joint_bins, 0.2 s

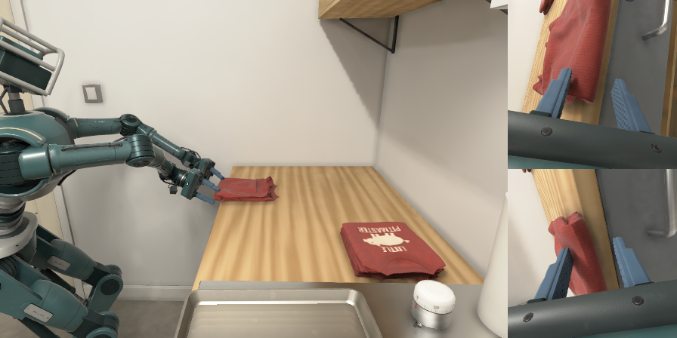R joints 90 -8 -124 68 -136 92 31, 608 -44 839, 74 -54 -41, -38 17 -91, 48. L joints 87 27 -126 59 32 35 -15, 657 74 840, 42 -84 -33, -37 17 -91, 48. Torso joints 314. Base. Camera 342 -1176 1329, 34 89 -32, 93 -36 -1

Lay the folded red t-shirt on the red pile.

125 127 127 122 128 124 125 102 124 124 129 120 128 131 129 101 128 128 128 128
